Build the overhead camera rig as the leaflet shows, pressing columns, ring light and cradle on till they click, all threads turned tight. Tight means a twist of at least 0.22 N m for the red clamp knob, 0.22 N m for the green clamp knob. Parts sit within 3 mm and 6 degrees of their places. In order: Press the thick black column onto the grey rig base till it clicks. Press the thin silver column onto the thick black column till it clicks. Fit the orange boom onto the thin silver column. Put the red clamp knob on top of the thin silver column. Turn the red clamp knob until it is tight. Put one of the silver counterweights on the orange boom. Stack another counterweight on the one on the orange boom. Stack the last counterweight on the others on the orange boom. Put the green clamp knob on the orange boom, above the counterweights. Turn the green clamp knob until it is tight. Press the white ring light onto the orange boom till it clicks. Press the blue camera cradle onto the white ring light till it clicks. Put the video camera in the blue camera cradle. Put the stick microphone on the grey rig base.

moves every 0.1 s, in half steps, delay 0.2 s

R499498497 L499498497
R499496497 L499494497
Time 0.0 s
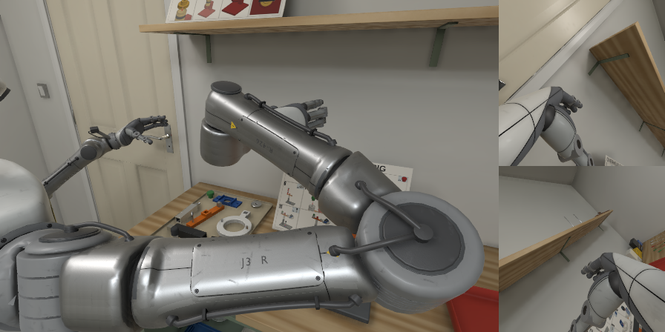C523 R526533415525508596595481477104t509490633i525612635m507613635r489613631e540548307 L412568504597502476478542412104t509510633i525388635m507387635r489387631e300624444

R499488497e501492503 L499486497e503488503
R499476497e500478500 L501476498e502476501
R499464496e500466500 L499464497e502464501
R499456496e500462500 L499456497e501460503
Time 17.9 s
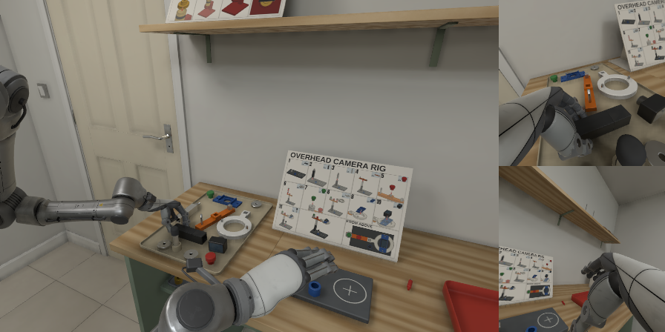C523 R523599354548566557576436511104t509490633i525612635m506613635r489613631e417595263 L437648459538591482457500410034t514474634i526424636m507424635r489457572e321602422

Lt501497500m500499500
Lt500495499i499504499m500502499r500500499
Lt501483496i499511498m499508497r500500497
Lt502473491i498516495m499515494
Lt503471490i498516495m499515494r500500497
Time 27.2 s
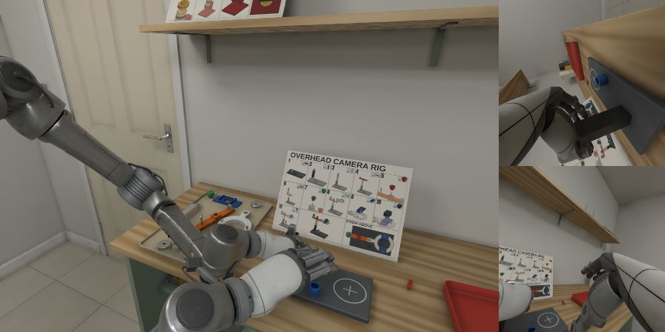C523 R523599354548566557576436511104t509490633i525612635m506613635r489613631e417595263 L528626409538541583409500542047t513481634i527418635m506417636r489457567e419593432

L496498499e465540443
Lr500500501e465538437
Le468534434
Le471528431
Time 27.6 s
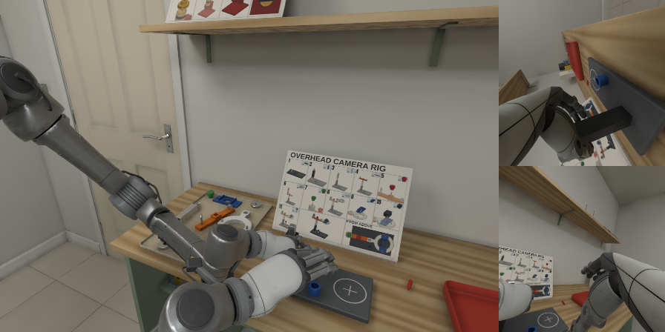C523 R523599354548566557576436511104t509490633i525612635m506613635r489613631e417595263 L528626409538541583409500542045t514480634i525419635m507419635r489457571e412600422

Le475522432
hold
Le500504483
hold
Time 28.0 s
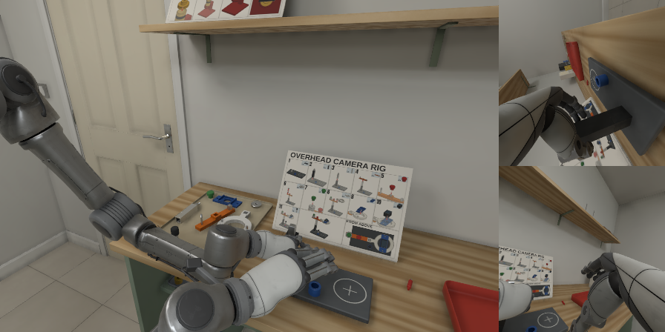C523 R523599354548566557576436511104t509490633i525612635m506613635r489613631e417595263 L528626409538541583409500542045t514480634i525419635m507419635r489457571e406605410

hold
hold
L488486479e508494507
L476476460e511492518
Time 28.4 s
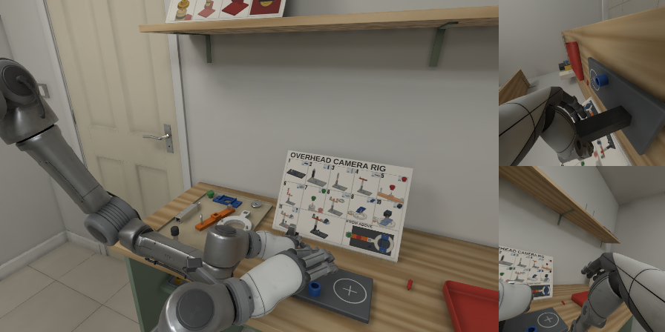C523 R523599354548566557576436511104t509490633i525612635m506613635r489613631e417595263 L528626409538541583409500542045t514480634i525419635m507419635r489457571e406606409

L455464453490500503500e503496535
L437460463479502505500e485504537
L425466497472506507500e454512541
L421476534466506507500e431514552
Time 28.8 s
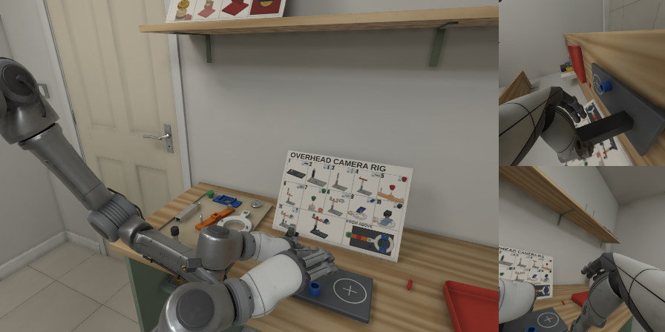C523 R523599354548566557576436511104t509490633i525612635m506613635r489613631e417595263 L520620400538547579410502543045t514480634i525419635m507419635r489457571e404605416

L425484559464506507500
L430490569462508506500t500499500i500501500m500501500
L432492574462508506500t500495499i500502500m500503499
L432494574463508508500t500499500i500500501m500501500
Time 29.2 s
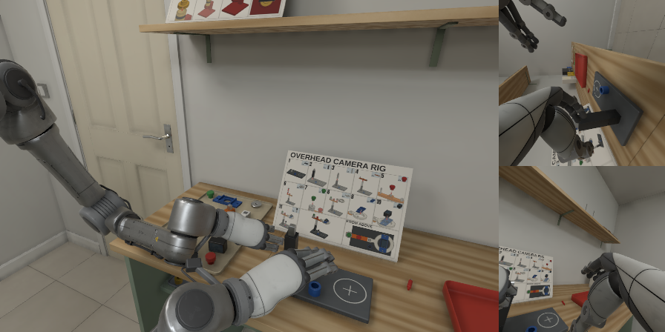C523 R523599354548566557576436511104t509490633i525612635m506613635r489613631e417595263 L504617409540568561412510547045t514480634i525419635m507419635r489457571e388608429

L433496578465510509500
L431496584465510509500i501500500
L429498588467508510500i500501499
L429500590468508512500
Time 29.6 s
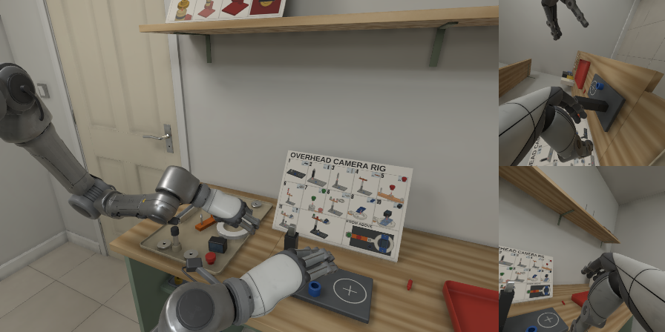C523 R523599354548566557576436511104t509490633i525612635m506613635r489613631e417595263 L491617423540582541415517549042t514478634i525419636m507420635r489457571e370602448

L431502590472508514500
L433504591476506515500
L433504591480502516500t500496499i500501500m500502499
L433506589484502516500t500499500i500500501m500501500
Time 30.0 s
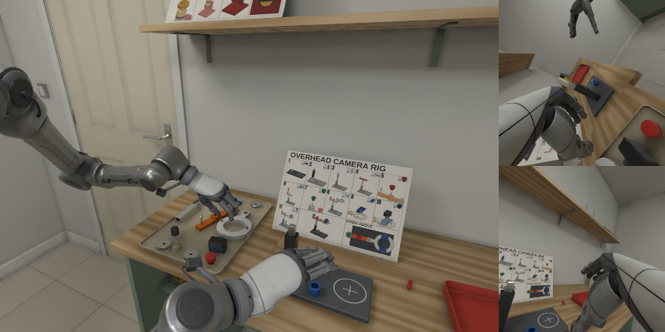C523 R523599354548566557576436511104t509490633i525612635m506613635r489613631e417595263 L474618444533593517416520550042t514478634i525420635m507420635r489457571e353585469

L434508587486500516500t500495499i500502500m500503499
L435510590490498518500t500501501i500500501m500500501
L437512590493496519500
L438512588496496518500
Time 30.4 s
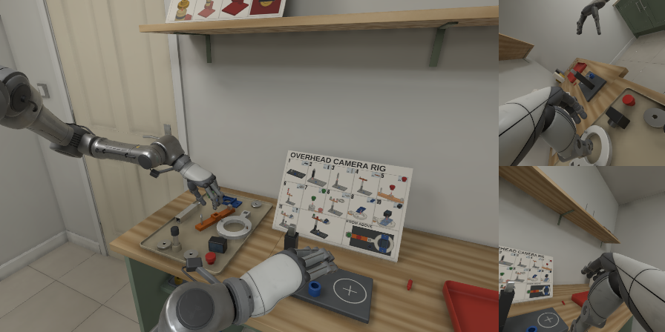C523 R523599354548566557576436511104t509490633i525612635m506613635r489613631e417595263 L460621463521597507414516549037t514475633i525422635m507422635r489457571e342562483

L439514585496494518500i500500499e489428526
L442516582496494518500
L450518572497494516500
L458520562498496512500
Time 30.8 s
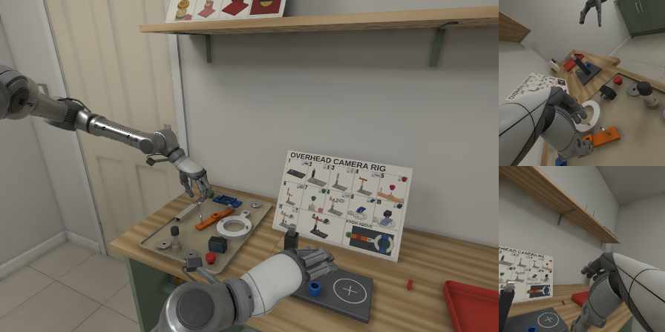C523 R523599354548566557576436511104t509490633i525612635m506613635r489613631e417595263 L448624480510599504411507545040t514477634i525421635m507421636r489457571e338545490

L466522550497496509500
L472526537495498509500
L483528519
L492526506
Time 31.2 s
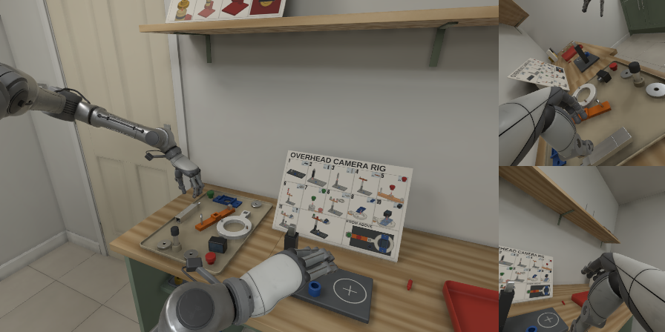C523 R523599354548566557576436511104t509490633i525612635m506613635r489613631e417595263 L439629493502600501409501542040t514477634i525421635m507421636r489457571e338542491

L496516501
L498506499
hold
L499498497500498500500
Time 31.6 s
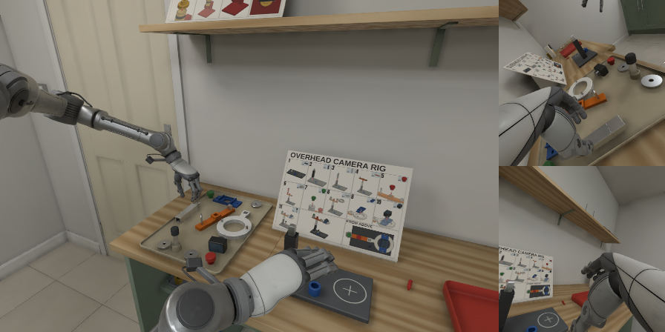C523 R523599354548566557576436511104t509490633i525612635m506613635r489613631e417595263 L438634495500600500410500543040t514477634i525421635m507421636r489457571e339545490

hold
hold
L497516497
L498536495
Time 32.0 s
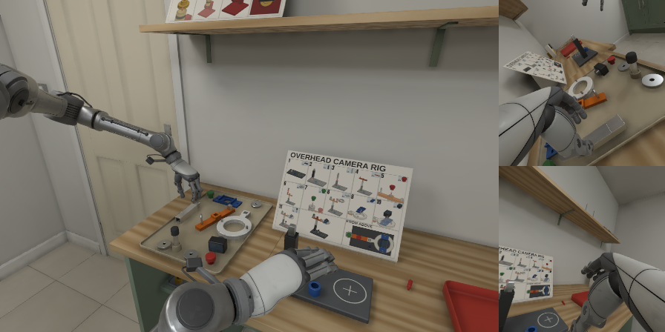C523 R523599354548566557576436511104t509490633i525612635m506613635r489613631e417595263 L438634495500600500409500542040t514477634i525421635m507421636r489457571e339545490

L499548496500500500500
L499548497
L499540497
L498528499
